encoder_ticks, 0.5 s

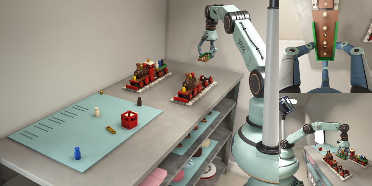R joints 51 51 40 6 84 -22, 421 -515 200, 0 0 -100, 87 -50 0, 58, tips 0 -38 147, 32 18 146, -32 18 146. Torso joints 286. Base. Camera -189 1201 683, 50 -78 -39, -84 -54 1
2628,2633,2505,2113,3003,1802,58,0,-38,147,32,18,146,-32,18,146,286,0,0,2048

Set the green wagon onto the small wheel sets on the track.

2622,2657,2523,2108,2970,1805,44,1,-28,144,21,10,143,-25,14,144,286,0,0,2048
